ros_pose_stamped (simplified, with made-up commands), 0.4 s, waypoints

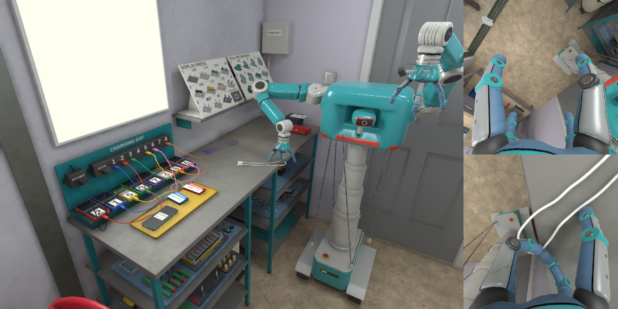R 268 -357 8, 0 -1 -100, -82 -57 0, 0, tips 0 -5 112, 77 0 121, 0 6 113, -75 0 122. L 538 219 488, 0 -1 -100, 0 -100 1, 126, tips 0 73 123, 73 0 123, 0 -73 123, -73 0 123. Base. Camera 1652 212 741, -75 -50 -42, -55 84 -2
right_pose: {position: {x: 0.2680, y: -0.3573, z: 0.0076}, orientation: {x: 0.885, y: -0.465, z: 0.002, w: 0.004}}
right_gripper: {position: 0.0000}
right_thumb: {thumb_x: 0.0000, thumb_y: -0.0050, thumb_z: 0.1124}
right_index: {index_x: 0.0771, index_y: 0.0000, index_z: 0.1213}
right_middle: {middle_x: 0.0000, middle_y: 0.0062, middle_z: 0.1126}
right_ring: {ring_x: -0.0753, ring_y: 0.0000, ring_z: 0.1221}
left_pose: {position: {x: 0.5379, y: 0.2186, z: 0.4877}, orientation: {x: 1.000, y: 0.001, z: 0.001, w: 0.003}}
left_gripper: {position: 0.1261}
left_thumb: {thumb_x: 0.0000, thumb_y: 0.0727, thumb_z: 0.1231}
left_index: {index_x: 0.0728, index_y: 0.0000, index_z: 0.1231}
left_middle: {middle_x: 0.0000, middle_y: -0.0727, middle_z: 0.1231}
left_ring: {ring_x: -0.0728, ring_y: 0.0000, ring_z: 0.1231}
base: {forward: 0.0000, left: 0.0000, turn_left: 0.000}

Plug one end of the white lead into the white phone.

right_pose: {position: {x: 0.2572, y: -0.3736, z: 0.0042}, orientation: {x: 0.905, y: -0.425, z: 0.002, w: 0.002}}
right_thumb: {thumb_x: 0.0000, thumb_y: 0.0050, thumb_z: 0.1042}
right_index: {index_x: 0.0754, index_y: 0.0000, index_z: 0.1221}
right_middle: {middle_x: 0.0000, middle_y: -0.0091, middle_z: 0.1003}
right_ring: {ring_x: -0.0752, ring_y: 0.0000, ring_z: 0.1222}
left_pose: {position: {x: 0.5379, y: 0.2184, z: 0.4878}, orientation: {x: 1.000, y: 0.001, z: 0.002, w: 0.003}}
left_middle: {middle_x: 0.0000, middle_y: -0.0728, middle_z: 0.1231}
base: {forward: -0.0002, left: 0.0000, turn_left: -0.001}
